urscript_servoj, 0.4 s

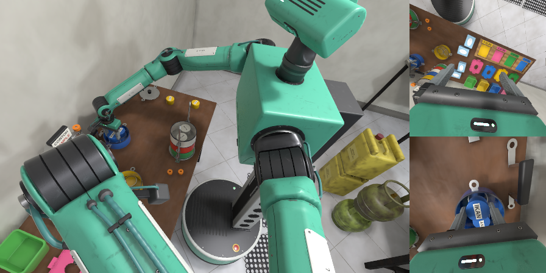R joints 69 18 -98 54 -98 67 -38, 708 -153 836, 0 0 -100, 98 -22 0, 53. L joints 152 74 -129 119 113 -101 42, 427 404 1314, 1 1 -100, 0 100 1, 110. Torso joints 775. Base. Camera 303 505 1747, -7 -62 -78, -99 -6 13
servoj([1.2060, 0.3133, -1.7116, 0.9473, -1.7179, 1.1655, -0.6603]) # right
rq_move(133) # right
servoj([2.6600, 1.2840, -2.2549, 2.0803, 1.9728, -1.7702, 0.7354]) # left
rq_move(0) # left
set_torso([0.775])
set_base([0.000, 0.000, 0.0000])

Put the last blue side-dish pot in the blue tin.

servoj([1.1618, 0.2755, -1.7145, 0.8616, -1.7231, 1.1221, -0.6997]) # right
rq_move(151) # right
set_base([0.000, 0.000, 0.0002])
